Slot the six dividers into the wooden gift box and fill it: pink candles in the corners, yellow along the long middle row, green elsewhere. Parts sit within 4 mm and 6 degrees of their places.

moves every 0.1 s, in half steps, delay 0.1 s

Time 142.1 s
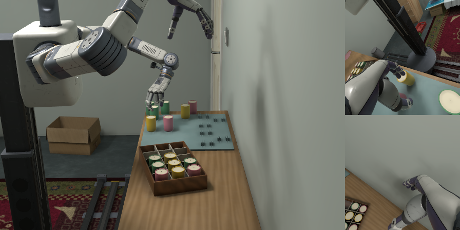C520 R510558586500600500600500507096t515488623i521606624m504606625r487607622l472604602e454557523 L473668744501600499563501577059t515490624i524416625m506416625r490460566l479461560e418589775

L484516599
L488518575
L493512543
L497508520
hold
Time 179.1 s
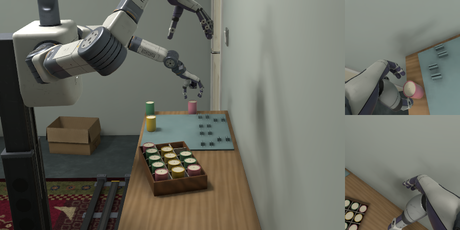C520 R510558586500600500600500507096t515488623i521606624m504606625r487607622l472604602e454557523 L518671786500600500405500467058t515490624i524417625m506417625r490460566l479461559e419589775

L498546502t500495500i500505500m500505500
L500544502t500496500i500505500m500505500
L500530502t500496500i500505500m500505500
Lt500496500i500505500m500505500
Lt500496500i500505500m500505500
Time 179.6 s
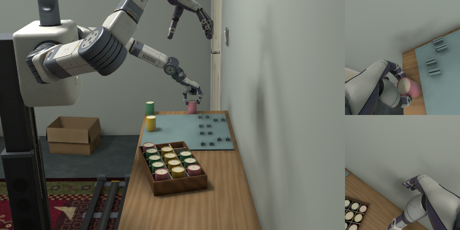C520 R510558586500600500600500507096t515488623i521606624m504606625r487607622l472604602e454557523 L518679786500600500405500467043t515483624i524425625m506425625r490460566l479461559e422592773

L500500500t500501500i500505500m500505500
Lt500499500i500501500m500501500
L500498500t500493499i500502499m500502499r500500499l500500499
L500484500t501487498i499503499m500503498r500500497l500500497
L500464498t501486498i499505499m500505498l501500497
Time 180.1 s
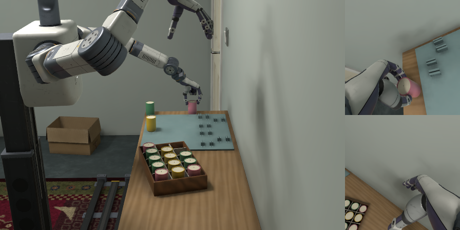C520 R510558586500600500600500507096t515488623i521606624m504606625r487607622l472604602e454557523 L518679786500600500405500467040t515482624i524426625m506427625r490460565l478461558e421592774

L500430490i499506499m500506498r500500497
L496406475t501487498i499507499m500507498r500500497l501499498
L492402448l501499498
L489418419r500500497l500500498e474468512
L485450394500502502500r500500497l500500498
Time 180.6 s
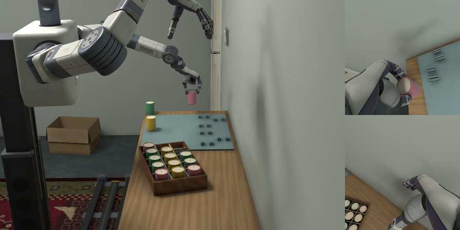C520 R510558586500600500600500507096t515488623i521606624m504606625r487607622l472604602e454557523 L517661778501600500406501467039t515481624i523426625m506427625r490460561l479460555e415586777

L484474382
L483492376500502502500r500499497l500499498
L484498374500502500500
L483500376500504500500e526502492
L482500374t500487498i500507499r500499499l500499499e536500488
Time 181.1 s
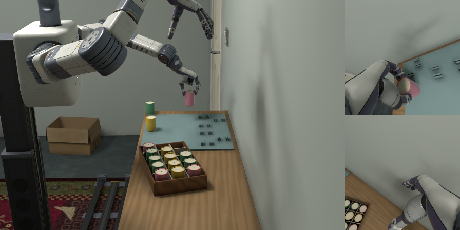C520 R510558586500600500600500507096t515488623i521606624m504606625r487607622l472604602e454557523 L513657749500600501405500469039t515481624i523427625m506427625r490459557l478459552e417585776

L483498376
L483500376500502502500
L483502376r500499499
L482500374
L482500374498504500500
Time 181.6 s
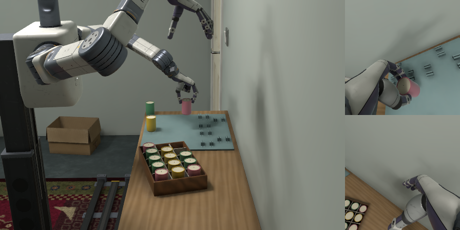C520 R510558586500600500600500507096t515488623i521606624m504606625r487607622l472604602e454557524 L509657720500600501405500470039t515481624i524427625m506427625r490458556l478459551e429588771

L482500374e570514456
L483500376e575510449
L483500376500502500500
L483500376
L481500375500504502500
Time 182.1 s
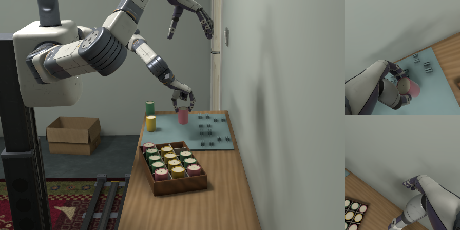C520 R510558586500600500600500507096t515488623i521606624m504606625r487607622l472604602e454557523 L505657691500600500404500472039t515481624i524427625m506427625r490458556l478459551e446592759

L483500376e576518417
L483500378e573516408
L484502382500502500500e566516405
L483504390e555518408
L487506415500502500500t502487498i499507499r499499500
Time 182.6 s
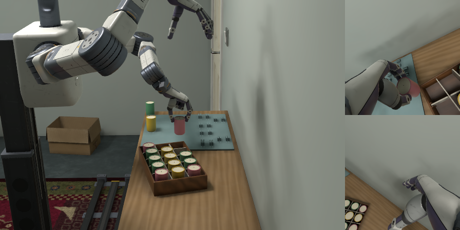C520 R510558586500600500600500507096t515488623i521606624m504606625r487607622l472604602e454557524 L501658663500600500403500474039t515481624i524427625m506427625r490458556l478459551e462596738

L491506442
L497504471
hold
hold
hold
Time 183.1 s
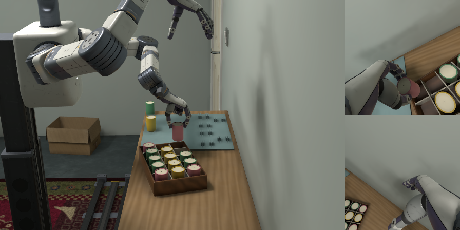C520 R510558586500600500600500507096t515488623i521606624m504606625r487607622l472604602e454557524 L500659655500600500403500474039t516481624i524427625m506428625r490457556l478459551e465598731

hold
L498510500498500500500
L496522501494500499500
L495544503494500499500
L497558504494500499500
L500572502e490534498
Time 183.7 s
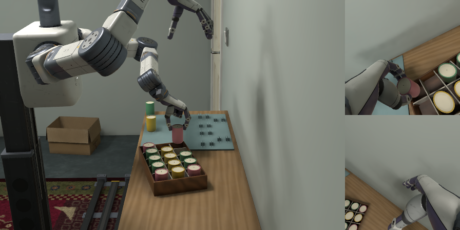C520 R510558586500600500600500507096t515488623i521606624m504606625r487607622l472604602e454557524 L499664656500600497403499474039t516481624i524427625m506428625r490457556l478459551e463602732

L500570500e491534494
L500556498e495524493
L498538500e495520495
L500518500e498508498
hold
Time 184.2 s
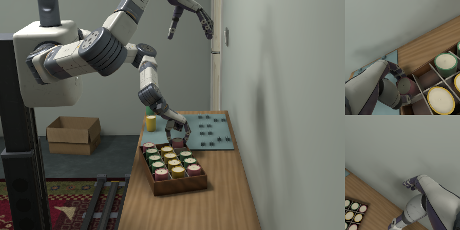C520 R510558586500600500600500507096t515488623i521606624m504606625r487607622l472604602e454557523 L499677656500600496403499474039t516481624i524427625m506428625r490457556l478459551e462608731

L500500500
hold
hold
L500500500500502500500t500493499i499503499m500503499
Lt500499500i500500501m500501500
Lt500502500i500498500m500498500
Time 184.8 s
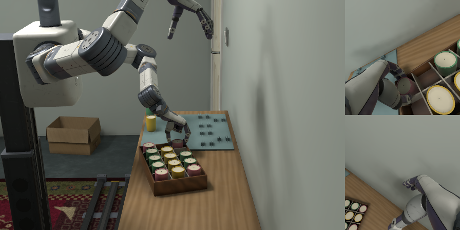C520 R510558586500600500600500507096t515488623i521606624m504606625r487607622l472604602e454557524 L499678656500600496403499475041t516483624i524426626m506427625r490457556l478459551e462608731

L500498500t500504500i500496500m500496500
L500486500t500509500i500489499m500489500r500501502l500501501
L499468504500498500500t500509500m500490500r500500504l500501504
L490450523500494500500t500505500i500494500r500502506l500501503
L478444547502488500500m500498500r500501503l501501505e489468541
L465458577502480500500r501503504l501501504e474472561
